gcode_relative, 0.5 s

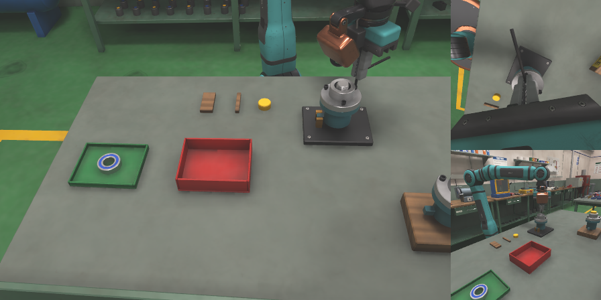R 452 181 143, 1 -1 -100, 75 66 0, 4. Camera 1178 55 662, -67 -16 -73, -16 98 -7

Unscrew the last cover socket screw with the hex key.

G91 G1 X3.3 Y0.1 Z-2.0 A0.1 B-0.1 C-53.1 S0.4
